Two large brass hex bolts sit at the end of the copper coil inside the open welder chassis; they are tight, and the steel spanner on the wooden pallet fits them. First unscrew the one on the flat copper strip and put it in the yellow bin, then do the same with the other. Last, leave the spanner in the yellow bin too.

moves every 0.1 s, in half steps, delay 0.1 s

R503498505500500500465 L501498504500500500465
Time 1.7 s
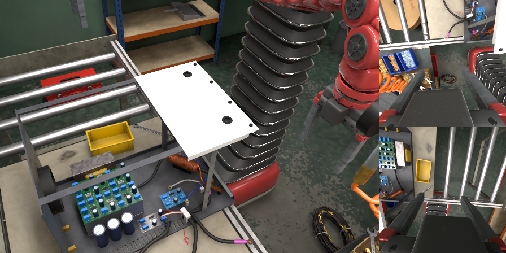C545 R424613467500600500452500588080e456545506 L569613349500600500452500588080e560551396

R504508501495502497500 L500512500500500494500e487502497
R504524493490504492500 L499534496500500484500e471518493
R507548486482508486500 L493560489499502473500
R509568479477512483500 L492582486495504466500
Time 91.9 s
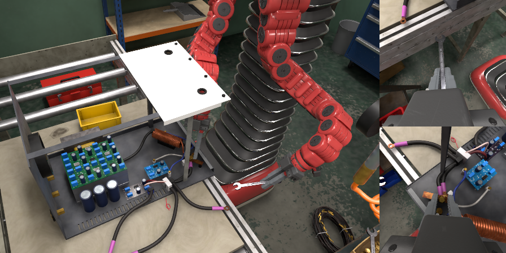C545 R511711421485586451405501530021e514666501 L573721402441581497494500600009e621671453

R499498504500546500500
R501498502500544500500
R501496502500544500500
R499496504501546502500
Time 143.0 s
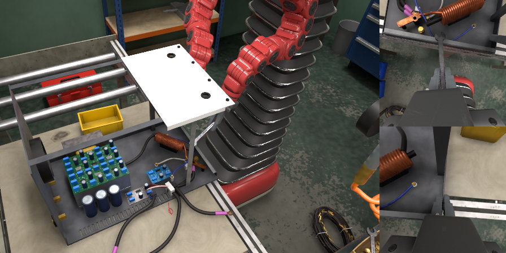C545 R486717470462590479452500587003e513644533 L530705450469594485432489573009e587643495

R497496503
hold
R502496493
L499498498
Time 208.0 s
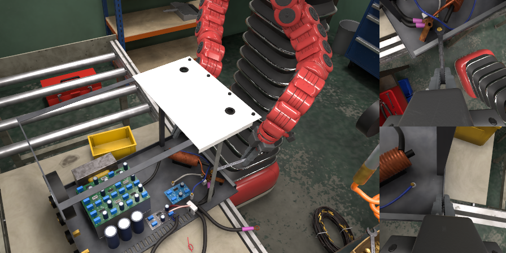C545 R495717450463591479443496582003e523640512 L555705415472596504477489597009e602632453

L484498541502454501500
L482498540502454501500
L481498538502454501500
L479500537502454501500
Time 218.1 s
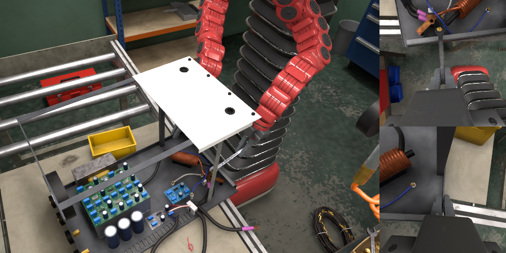C545 R495717451463591479443496582003e523640512 L552705424472596494444488582009e603633465

L471500530501452502500
L470500527501456502500
L477500516501470502500
L489500507
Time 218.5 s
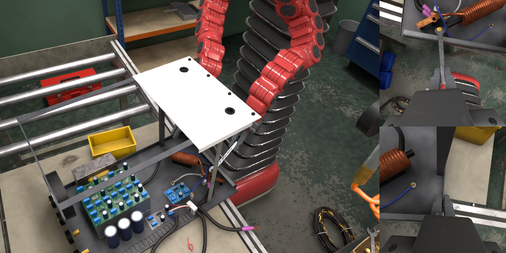C545 R495717451463591479443496582003e524640512 L547705429474596486423488562009e599636474

hold
hold
L504488499508506498500
L510480497513512494500
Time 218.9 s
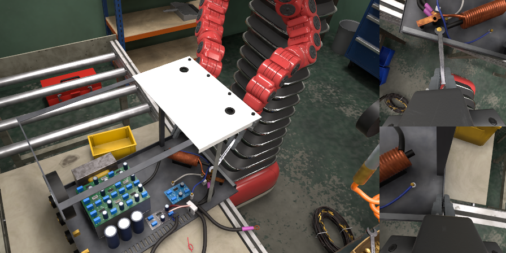C545 R495717451463591479443496582003e523640513 L546705430474596485419487558009e598637476

L521478494511524495500
L532482487505534497500
L534492481501542498500
L532498473499544498500
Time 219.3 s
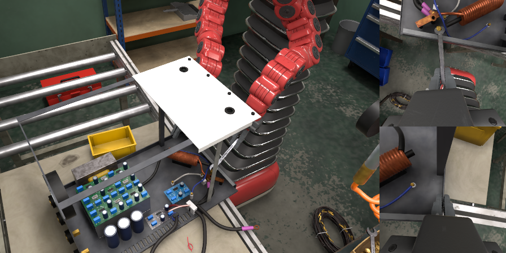C545 R495717451463590479443496582003e524640513 L549702429475597495427485567009e599635469

L528498466498544499500
L524496465498544499500
L524496465498542499500
L519496462497542497500
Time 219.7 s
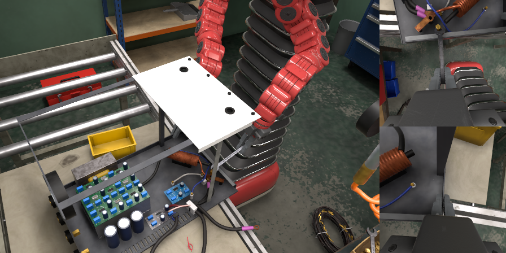C545 R495717451463590479443496582003e523640513 L554703423475597503448484584009e602632460

L516496460498544499500
L514496461498544499500
L512494460496544499500
L508494461498542499500
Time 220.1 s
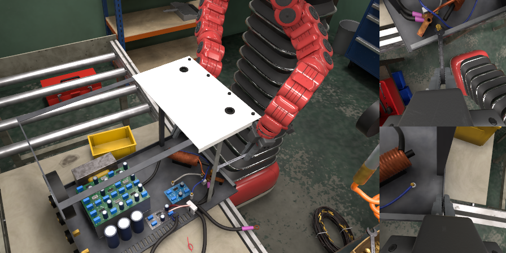C545 R495717451463590479443496582003e523641513 L557703416477597509473485595009e601630451

L504496460498542499500
L501496458498544499500
L497494457498544499500
L498494461498540499500
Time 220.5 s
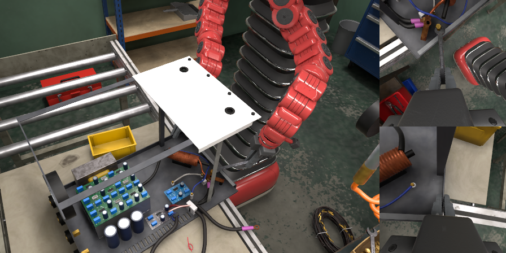C545 R495717451463590479443496582003e524641513 L557702409480597515500485599009e596628441

L497494474498528499500
hold
L496500501
L494502502
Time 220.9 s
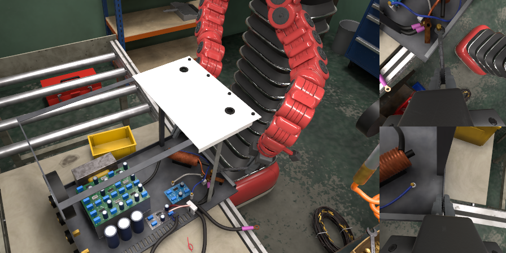C545 R495717451463590479443496582003e524641513 L557702403483597518519486597009e591626434

L490506503499500502500
L488508501499500504500
L488514501498498509500
L495516503499496513500
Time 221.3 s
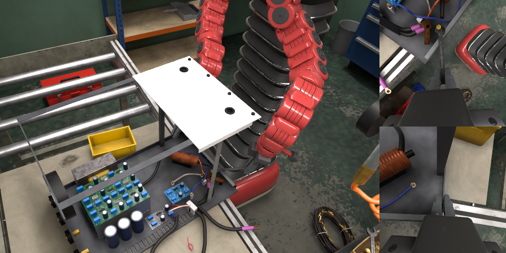C545 R495717451463590479443496582003e523640513 L556703403483597518520486597009e590627434

L500512515497482511500
L503504528498468507500
L504500538499456502500
L501498543501452502500
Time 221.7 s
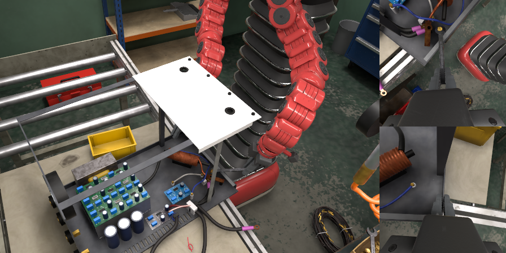C545 R495717451463590479443496582003e524640512 L556705405476596515512488598009e594629439

L497498544501452502500
L493498545501452502500
L491498544501452502500
L488500542501452502500
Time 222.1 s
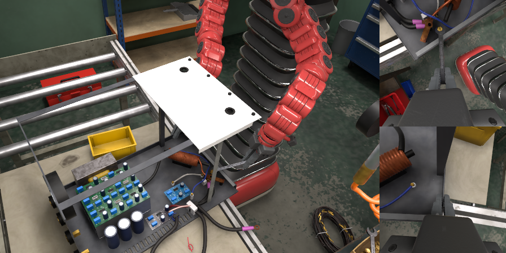C545 R495717450463591479443496582003e524640512 L556705413473596507484489598009e600631450

L484500541503452503500e513508550
L482500540502452501500
L479498537501452502500
L476498535501452502500
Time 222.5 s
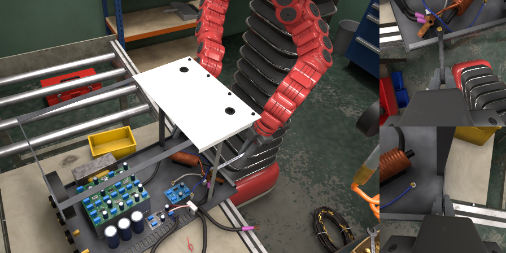C545 R495717450463591479443496582003e523641512 L554705420471596499456488589009e604632460

L474500534501452504500
L471500532501452502500
L469500531501452502500
L470500527501456502500
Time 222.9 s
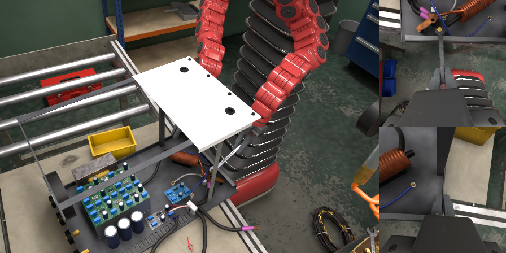C545 R495717450463591479443496582003e523641512 L550705426472596490433488573009e602634470

L477498516501470502500
L487498507501484502500
hold
L498500499
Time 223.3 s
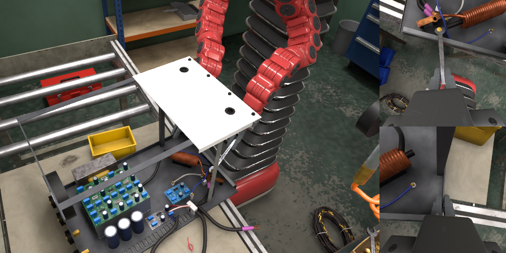C545 R495717450463590479443496582003e523641513 L546705430475596485419488558009e598637476

hold
hold
L503490497505506497500
L512480497513514494500
L523478492511526495500
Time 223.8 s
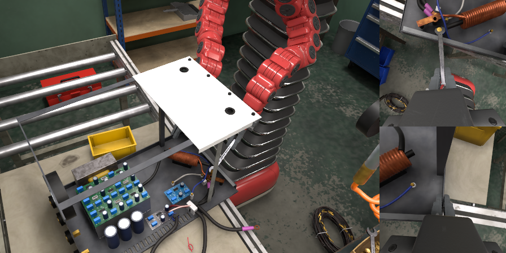C545 R495717450463590479443496582003e523641513 L546705430475596486419487558009e598637475

L532482489505536497500
L535490483501542498500
L530496473499542498500
L526498466498544499500
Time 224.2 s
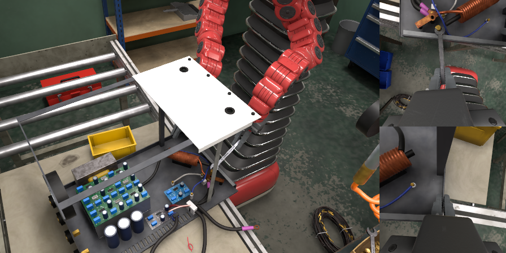C545 R495717451463590479443496582003e523641513 L550702428475597497432485572009e600634467

L524496465498542499500
L524496465497542497500
L521496463497542497500
L516496460497544497500
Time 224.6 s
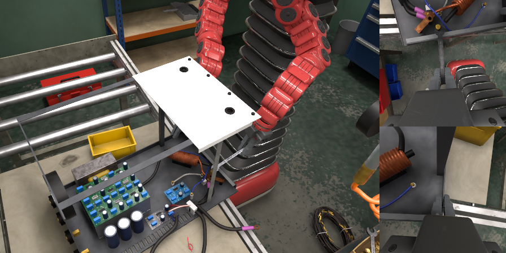C545 R495717451463590479443496582003e523641513 L555703422475597504454485588009e602631458

L514498461498542499500
L512496460496542499500
L508496459498542499500
L503496458496542499500
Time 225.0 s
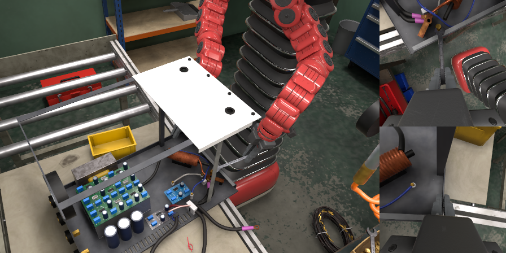C545 R495717451463590479443496582003e523641513 L557702414477597510480485597009e600629448

L501494456498544499500
L499494457496544499500
L498494461495540497500
L497494474495526497500
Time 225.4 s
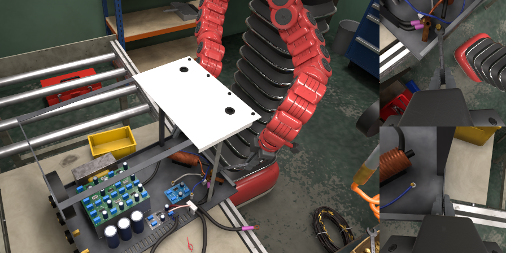C545 R495717451463590479443496582003e523641513 L557702407481597516508485599009e594627438

L497496490498512499500
L496500499
L492502502
L490506503499500502500
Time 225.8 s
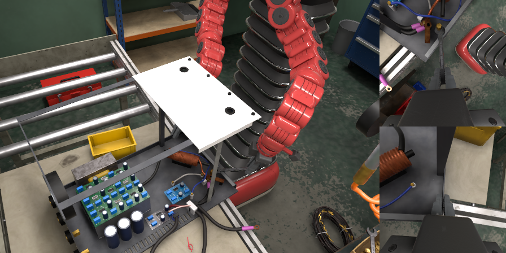C545 R495717451463590479443496582003e523641513 L557702403484597517519486597009e591626435

L488510501499498504500
L486516502498498509500
L490518503497494513500
L494512516497482511500
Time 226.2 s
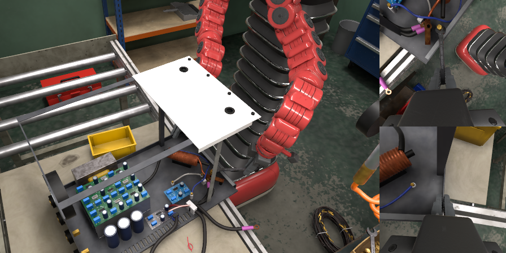C545 R495717451463590479443496582003e523641513 L556703403482597518520486597009e590627434

L499506529498466507500
L504500538499456502500
L504498545501452504500
L499498544501452502500
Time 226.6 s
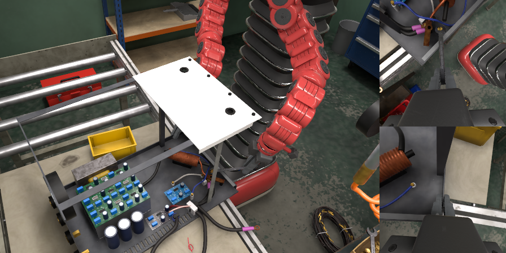C545 R495717450463590479443496582003e524641513 L555705407475596512505489599009e596630441

L497498544501452502500
L493498543502452501500e524504552
L491498544502452501500
L488498542502452501500
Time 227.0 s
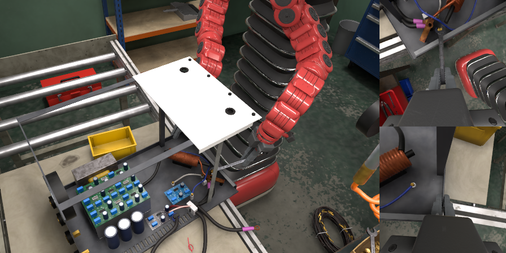C545 R495717450463591479443496582003e524641512 L555705414472596504477489597009e601631452

L486498541501452502500
L484500540501452502500
L479498539502454501500
L478500535502454501500
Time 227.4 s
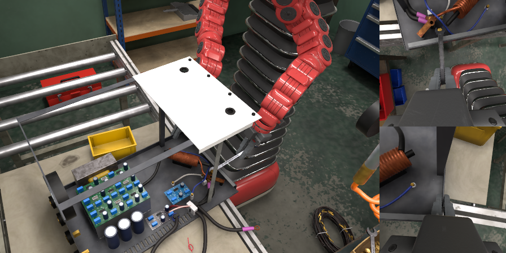C545 R495717450463591479443496582003e523641512 L552705421471596495450489586009e603632462

L476498533502454501500
L473498532501452504500
L473498530501456502500
L480498520501470502500
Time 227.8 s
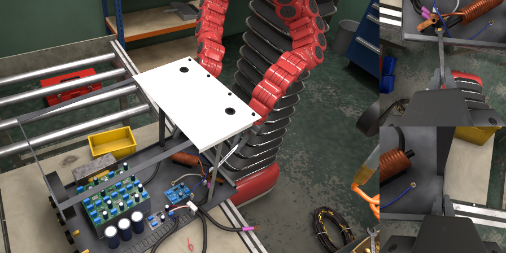C545 R495717450463591479443496582003e524641512 L548706427473596488427489568009e601635472

L490498511
L497498505501496502500
L501498502
hold
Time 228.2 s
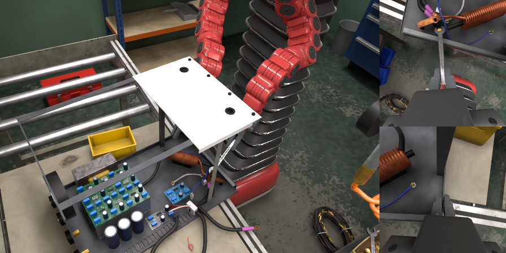C545 R495717450463591479443496582003e523641513 L546705429474595485419488558009e598637476

hold
L507488504507504496500
L514478505513512494500
L525476500513524494500
